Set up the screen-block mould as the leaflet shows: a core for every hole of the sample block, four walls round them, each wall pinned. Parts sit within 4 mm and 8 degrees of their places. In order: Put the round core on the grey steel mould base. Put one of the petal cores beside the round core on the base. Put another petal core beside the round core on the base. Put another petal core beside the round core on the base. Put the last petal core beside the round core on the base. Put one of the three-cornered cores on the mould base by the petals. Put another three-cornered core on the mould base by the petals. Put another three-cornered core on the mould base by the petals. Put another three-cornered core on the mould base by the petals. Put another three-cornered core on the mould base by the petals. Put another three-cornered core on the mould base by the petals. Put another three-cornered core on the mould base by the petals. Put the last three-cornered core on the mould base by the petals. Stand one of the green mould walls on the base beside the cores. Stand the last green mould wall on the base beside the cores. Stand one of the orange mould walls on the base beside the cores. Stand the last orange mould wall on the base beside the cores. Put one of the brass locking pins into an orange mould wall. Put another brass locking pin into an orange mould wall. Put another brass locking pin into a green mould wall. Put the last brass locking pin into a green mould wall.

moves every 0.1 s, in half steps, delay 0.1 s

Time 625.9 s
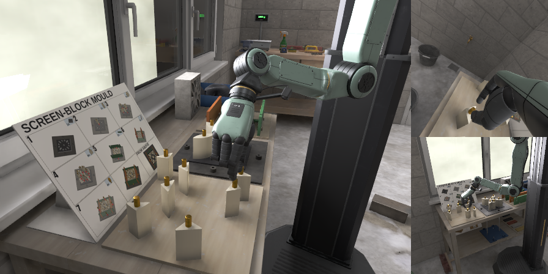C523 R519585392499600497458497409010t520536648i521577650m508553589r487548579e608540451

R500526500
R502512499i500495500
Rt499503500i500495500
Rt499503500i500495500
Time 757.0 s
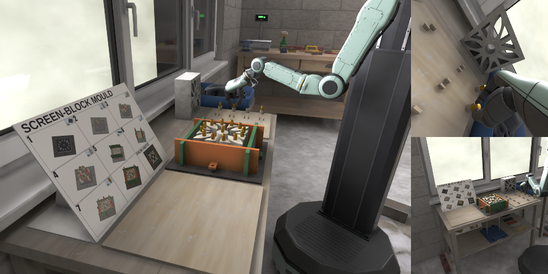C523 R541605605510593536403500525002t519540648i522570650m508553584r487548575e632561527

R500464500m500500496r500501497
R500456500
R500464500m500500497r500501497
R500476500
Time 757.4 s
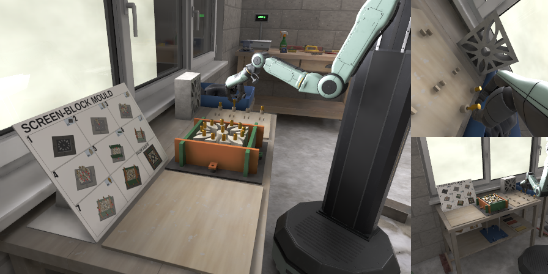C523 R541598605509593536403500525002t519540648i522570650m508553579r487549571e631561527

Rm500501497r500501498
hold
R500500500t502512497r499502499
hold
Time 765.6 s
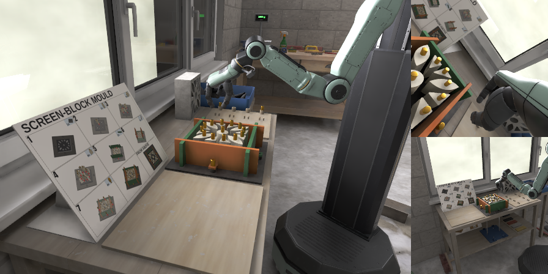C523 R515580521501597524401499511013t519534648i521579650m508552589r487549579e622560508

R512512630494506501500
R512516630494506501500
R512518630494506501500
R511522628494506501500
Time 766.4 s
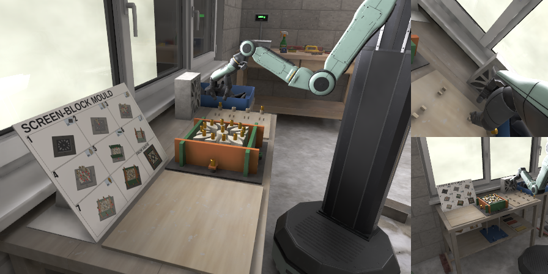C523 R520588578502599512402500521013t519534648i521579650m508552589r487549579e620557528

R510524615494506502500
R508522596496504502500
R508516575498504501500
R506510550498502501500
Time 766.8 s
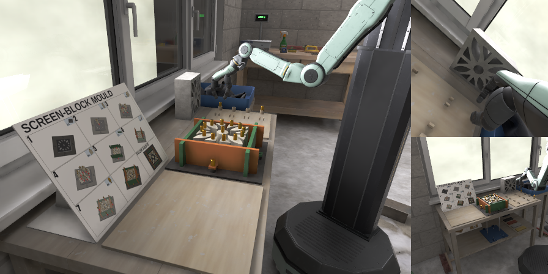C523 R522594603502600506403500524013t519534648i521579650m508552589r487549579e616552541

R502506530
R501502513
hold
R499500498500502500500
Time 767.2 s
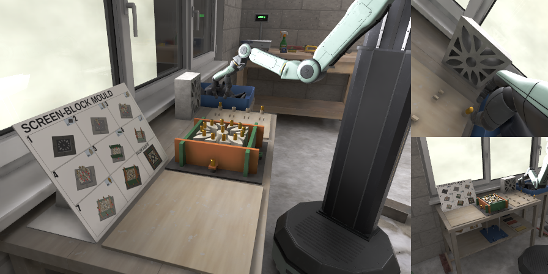C523 R523596610502600505403500525013t519534648i521579650m508552589r487549579e615549546

hold
R500500500
hold
R500508500
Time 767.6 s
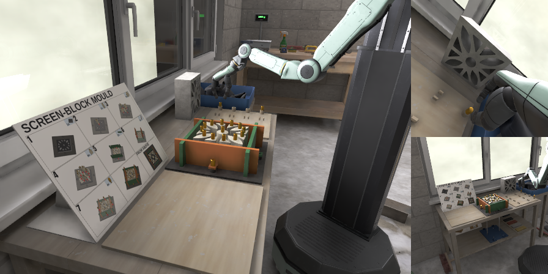C523 R523596610502600505403500526013t519534648i521579650m508552589r487549579e615549546

R499518498
R499530498
R499538498t500501500i500497499
R500530500501500502500t500504500i500494500
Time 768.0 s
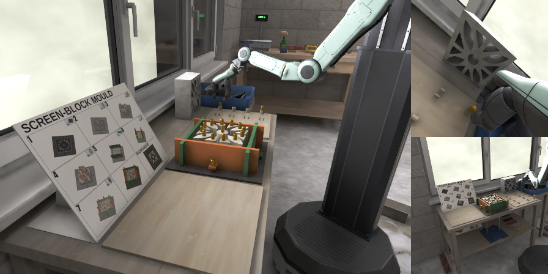C523 R523601610502600505403500526013t519534648i521578650m508552589r487549579e615550546

R500518500t500504500
R500508500t500504500i501495500
Rt500504500i501494500
Ri501494500
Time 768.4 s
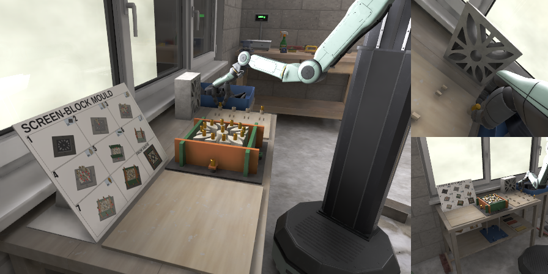C523 R523604610501600505403500526005t520538648i521572650m508552589r487549579e615550545

Rt500501500i500498500
Rt500505499i500495498m500500499r500500499
Rt501509497i501491496m500500496r500500496
Rt501511497i502489496
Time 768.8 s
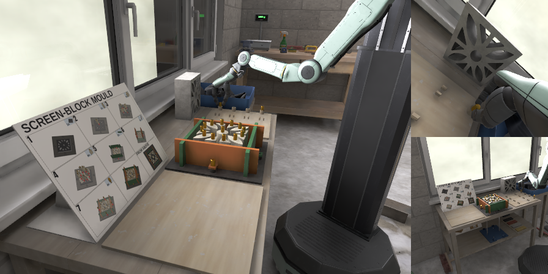C523 R523604610501600505403500526003t519538649i521570650m508552589r487549579e615550545

R500498500t501511497m500500496r500500496
R500490500t501512497i502489497m500500496r500500497
R500478500m500500496r500500497
R500464500m500500496r500501497
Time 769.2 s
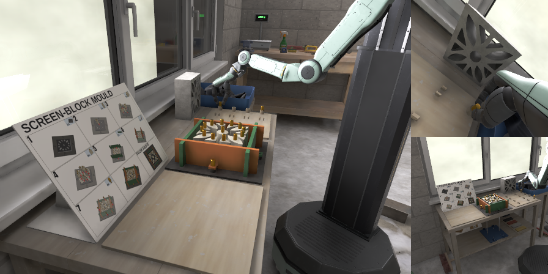C523 R523603610501600505403500526002t520540648i522569650m508552583r487549573e615550545

R502456499
R500464500i502488496m500500496r500501497
R500478500
R500490500m500501497r500501497
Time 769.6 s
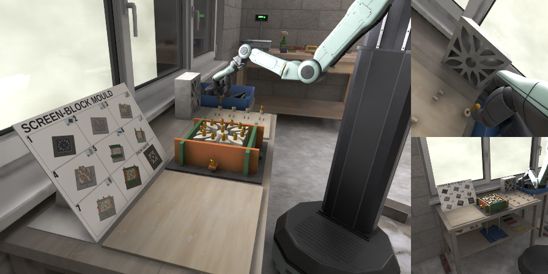C523 R523595610501600505403499526002t520540648i522570651m508552578r487550570e615550546

R500496500
hold
hold
R497494488500494500500
R492486471500488500500
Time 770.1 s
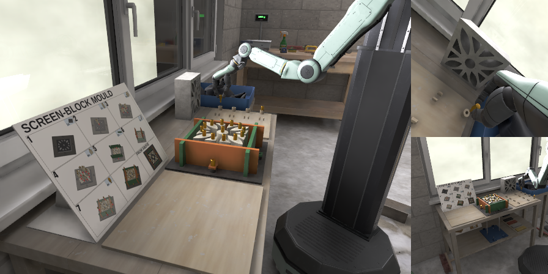C523 R523594610501600505403500526002t520540648i522569651m508553576r487551568e615549546

R484476446500480500500
R476464423500470500500
R470454404500462500500
R466450390500458500500
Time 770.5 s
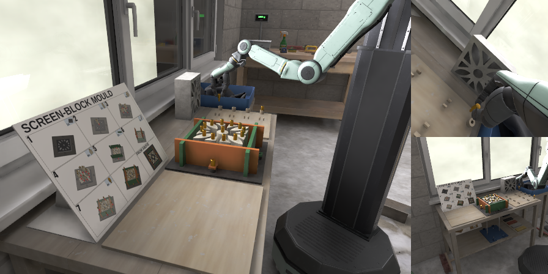C523 R519589599500600506401499510002t520540648i522569651m508553576r487551568e614550543

R464454385500456500500
R462458381497454499500
R462466379497454499500
R461474378498456501500
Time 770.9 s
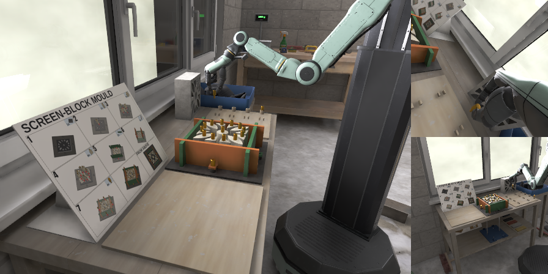C523 R512579574498600506403499478002t520540648i522569651m508553576r487551568e609550538

R460482376498456501500
R460488376497454499500
R460492376497454499500
R458494376498456501500
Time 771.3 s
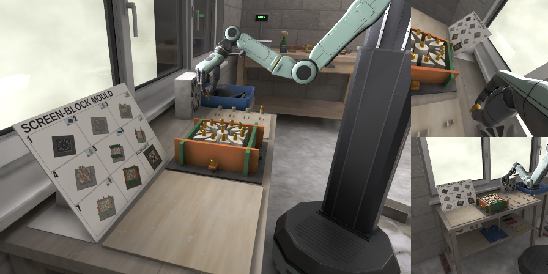C523 R503575547496600505416500446002t520540648i522569651m508553576r487551568e601547532

R458496376496456502500
R460498376496454502500
R460498376498454501500
R458500376498456501500
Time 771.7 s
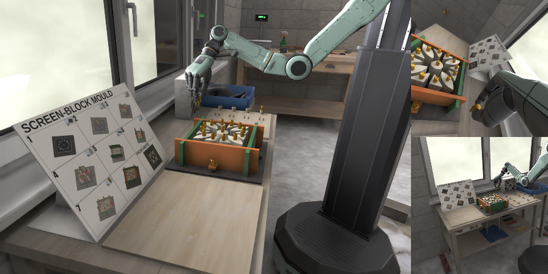C523 R494574520494600503439499421002t520540648i522569651m508553576r487551568e591542525

R461502382498460501500
R465506393498466501500
R474522418498478501500t502511497m500501499r500501500
R485540444498490501500
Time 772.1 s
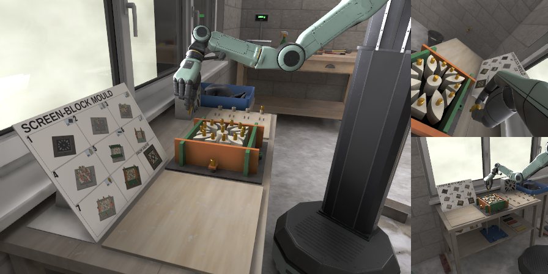C523 R485575495494600501466499406002t520540648i522569651m508553576r487551568e578531516

R494556470
R501566491499500503500
R504568500
R504564500
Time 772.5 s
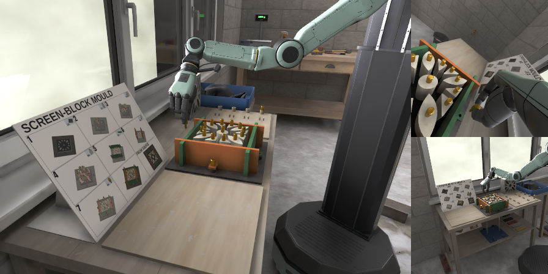C523 R483587487494600500470498405003t520540649i522569651m508554576r487552568e576529513

R504546500
R502530499
R500514500
hold
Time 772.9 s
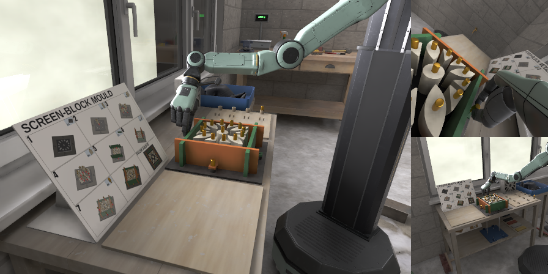C523 R484598486494600500470498405003t520540649i522569651m508554576r487552568e577529513

hold
hold
R500504500
R500508500
R500510500
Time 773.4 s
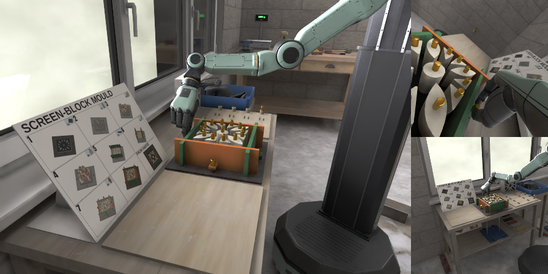C523 R484598486494600500470498405003t520540649i522569651m508554576r487552568e576529513

R500510500
R500508500
R500508500
R500508500
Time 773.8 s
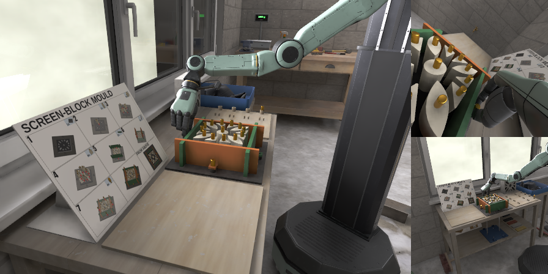C523 R484601487494600500470498405003t520540649i522569651m508554576r487552568e576529513

R502510499
R502510499
R500508500
R500508500
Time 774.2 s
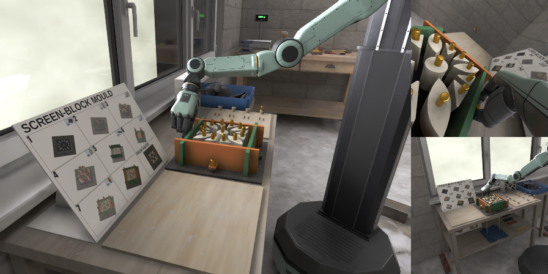C523 R484603486494600500470498405003t520540649i522569651m508554576r487552568e576528513

R500508500
R500506500
hold
hold
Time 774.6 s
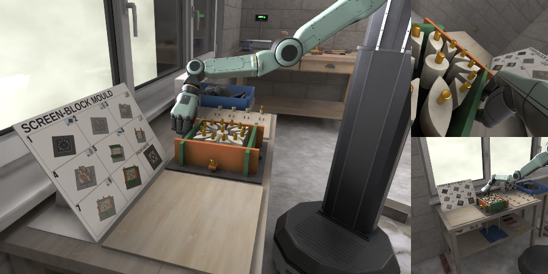C523 R484605486494600500470498405003t520540649i522569650m508554576r487552568e575527513

Rt502509498i501491497
R500502500t500503499i500496499
Rt500499500i500501500
hold
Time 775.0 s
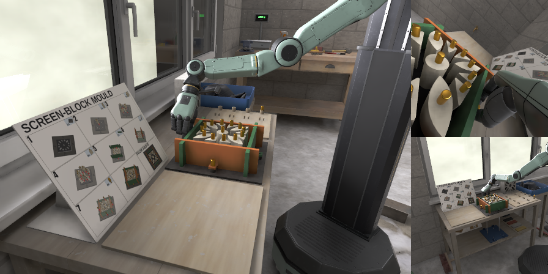C523 R484605486494600500470498405004t520539649i522570651m508554576r487552568e575527513

Ri500501500
R500498500t500499500i500501500
R500484500t500497500i500502500
R502466499t500493500i499508499m500500502r500499503
R502438499t500495500i499507499m500498508r500498507
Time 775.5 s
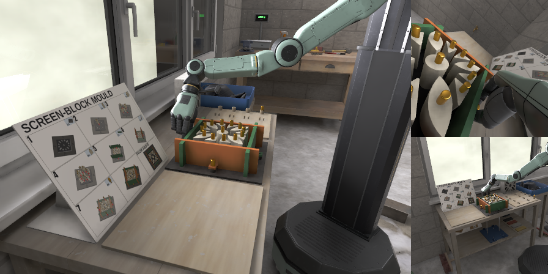C523 R484603487494600500470498405007t520537649i522572651m508554576r487552568e575528513

R503414501t500498500m500499505r500497508
R506412508500502500500t499501500i499501500m500499508r500498507
R517426519500506500500m500501505r500499505
R531452537501512502500
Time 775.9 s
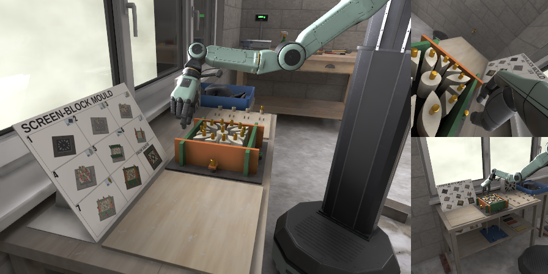C523 R484587487493600500469498405014t520533649i521579650m508553583r487548576e579532513

R547474554503516501500t500501500m499500503r500500502
R555488563503520501500
R560496570502526504500m500500502
R567502576503530503500m500500502
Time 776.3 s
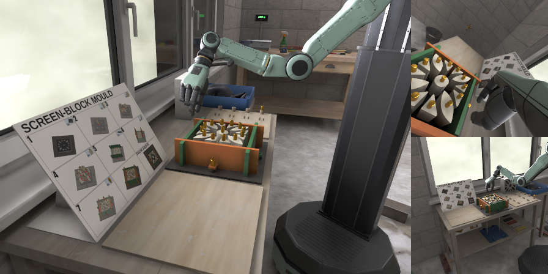C523 R493579498491600502458498409013t519534649i520579650m508553588r487548580e590542516

R575504585506534504500
R582504595507540506500
R589504601506542504500
R590504603506542504500
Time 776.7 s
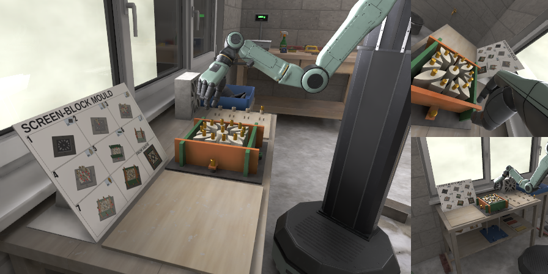C523 R509580516487599508436498423012t519534649i520579650m508553590r487548580e610554519

R587506602508542503500
R587508602510542502500
R589510601510542502500
R589516601510542502500
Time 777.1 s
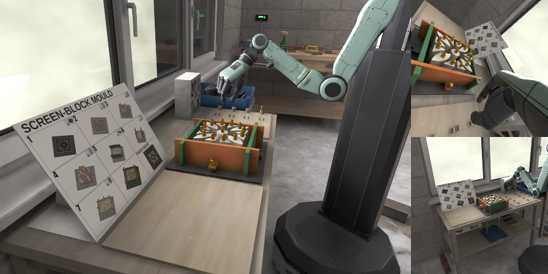C523 R529580539487598517415498447012t519534649i520579650m508553590r487548580e630562519

R587522602512542502500
R584526601511544500500
R584530601511544500500
R584532601513542499500
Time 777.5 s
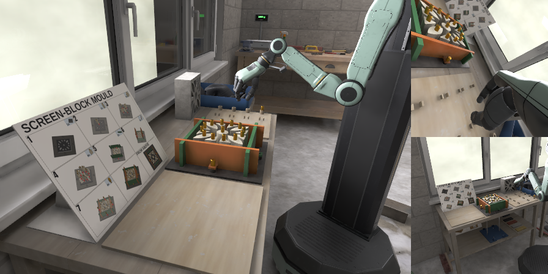C523 R548584561492596526403498476012t519534649i520579650m508553590r487548580e645564514

R584532599512542497500
R580534596510540498500
R571532585510536498500
R558526571509530496500
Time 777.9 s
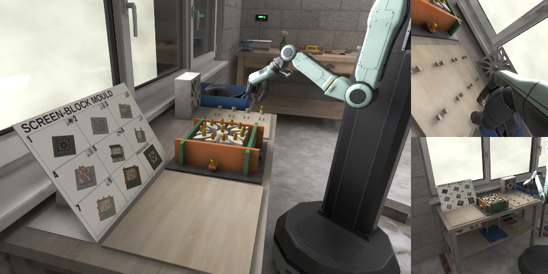C523 R567591583501595533400499507012t519534649i520579650m508553590r487548580e653565509

R542518552507522497500
R527512532506514498500
R516508517504508498500
hold
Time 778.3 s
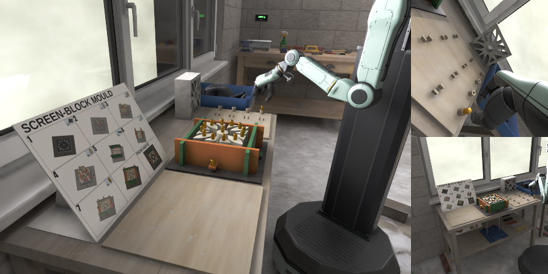C523 R577595594508593535403500523012t519534649i520579650m508553590r487548580e655565508

hold
hold
R498508501
R498520501
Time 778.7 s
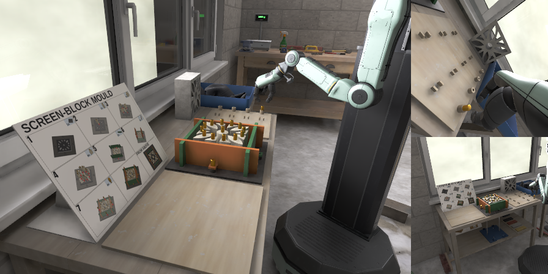C523 R578596595509593536403500525012t519534649i520579650m508553590r487548580e655565508

R498530501
R500536500t500502500i500499500
R500530500t500505500i500496500
R500520500
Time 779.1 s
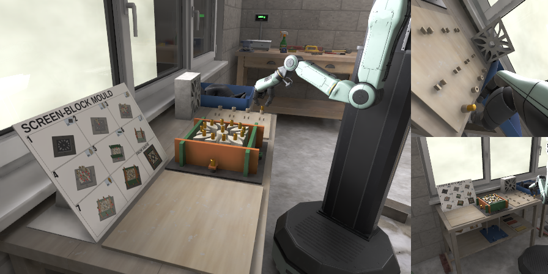C523 R577602595509593536403500525012t519535649i521579650m508553590r487548580e656565507

R500510500t500505500i500495500
Rt500504500i501496500
Rt500504500i501495500
Rt500499500i500495500
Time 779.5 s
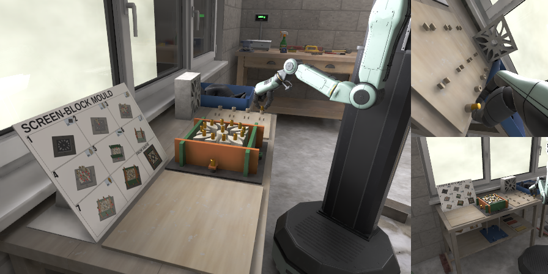C523 R577605596509593536403500525004t519540649i521573650m508553590r487548580e656565506

Rt500503499i500498499
Rt501508498i501494498m500500497r500500498
Rt501513496i501491497m500499496r500500496
R500498500t501512496m500500496
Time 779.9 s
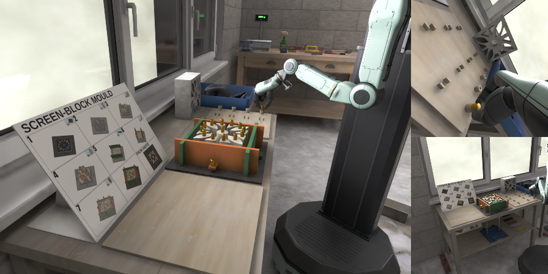C523 R577605596509593536403500525003t519540649i521571650m508553589r487548579e656565506

R499488498t501512497i502489497m500500496r500500496
R500478500m500500496r500500497
R500466500m500500496r500500497
R500456500m500500496r500501497
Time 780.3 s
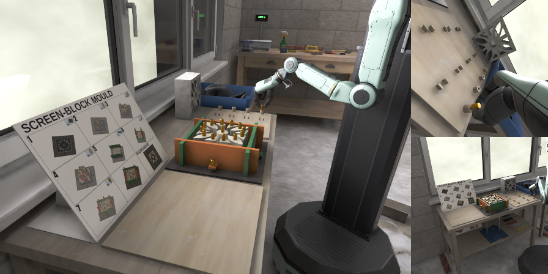C523 R577602595509593536403500525001t519542649i522571650m508553584r487548574e656565506

R500464500
R500478500m500500497r500501497
R500490500m500500497r500501497
R500496500
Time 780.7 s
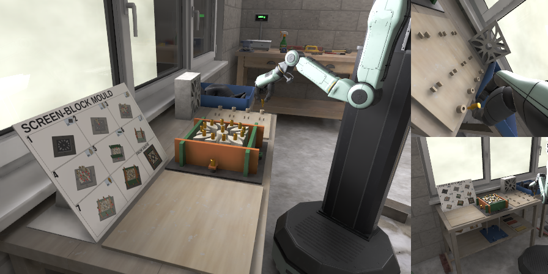C523 R577595595509593536403500525001t519542649i522572650m508553579r487549571e655565508

Rm500501497r500501498
hold
R499500498
R497494488500496500500
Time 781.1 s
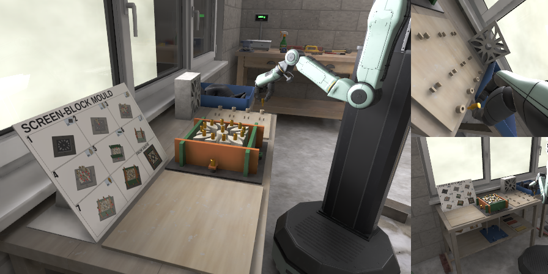C523 R577594595509593536403500525001t519542649i522572650m508554576r487551568e654565508

R495486472500488500500
R492476445500476500500
R488464420500464500500
R482456401500454500500
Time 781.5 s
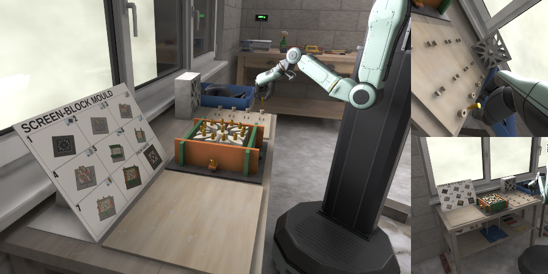C523 R576591589506593537401500515001t519542649i522572650m508554575r487551568e656565506

R479452389500450500500
R478454381498448501500
R479458379498446501500
R478468377498446501500
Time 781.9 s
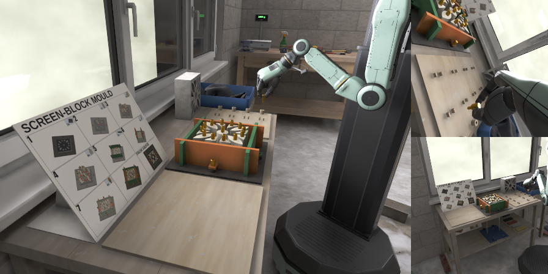C523 R571581565492592538402500479001t519542649i522572650m508554575r487551568e661565502

R477476375496446500500
R477482375496444500500
R477488375496444502500
R477494375496446502500
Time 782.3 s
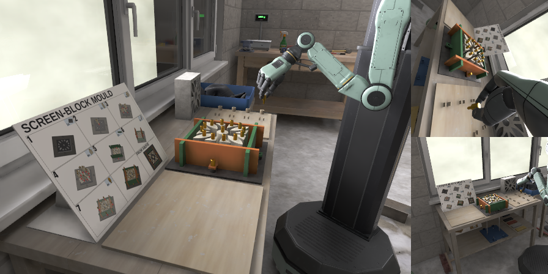C523 R565575538477592532419500442001t519542649i522572650m508554575r487551568e663564503

R476496373496446502500t502511497i501489496r500501500
R476498373496446500500
R476498373496446500500
R475500374496446502500
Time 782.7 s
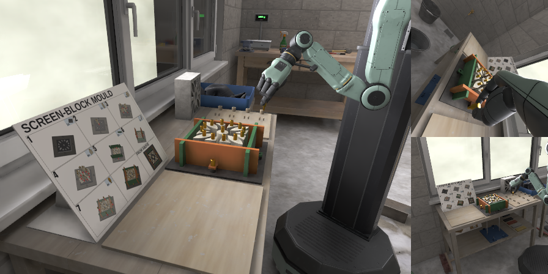C523 R560574510467592520448500415001t519542649i521571650m508554575r487552567e661565507

R475500376496446502500
R478502381496450500500
R477508390496458500500
R483524414496470500500
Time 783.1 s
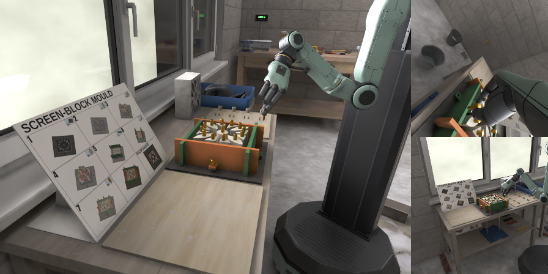C523 R554575482462592505484499401001t519542649i521571650m508554575r487552568e650565509

R486540443497484499500
R490556472
R494566492
R496570500
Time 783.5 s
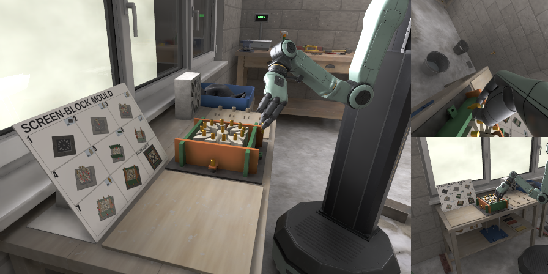C523 R551583468462593499499499400001t519542649i521571650m508554575r487552568e646565508

R496564502
R499548503
R498530501
R498514501
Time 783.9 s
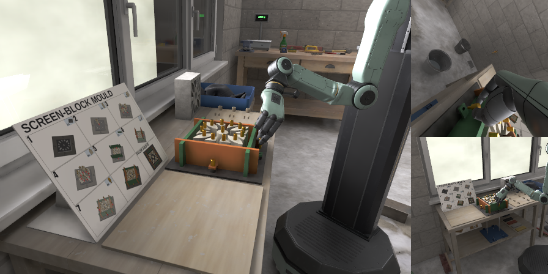C523 R550596468462593498499498400001t519542649i521571650m508554575r487552568e650565508

hold
hold
hold
R500502500
R500504500
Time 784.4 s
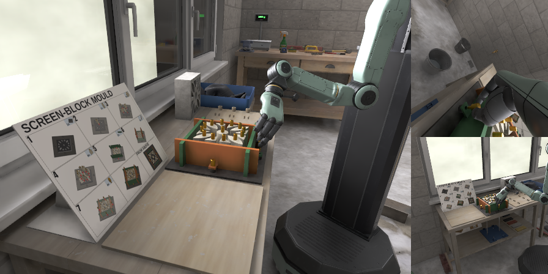C523 R550598469462592498499498400001t519542649i521571650m508554575r487552568e650565508

R501506502499500503500
R501506502
R501506502
R500506500
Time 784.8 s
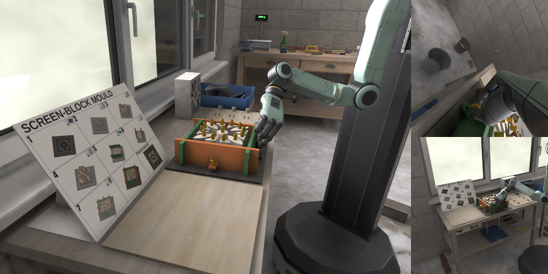C523 R550599469461592498499497400001t519542649i521571650m508554575r487552568e651565508

R500508500
R500510500
R500510500
R500510500
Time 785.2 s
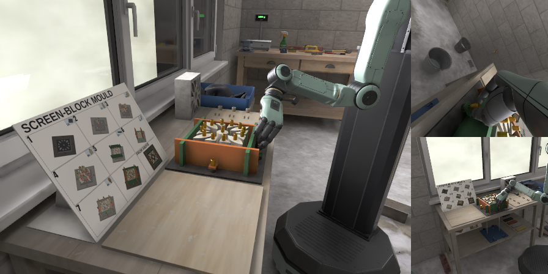C523 R550601469461592498499497400001t520542649i521571650m508554575r487552568e652565508

R500508500
R500508500
R500508500
R500510500
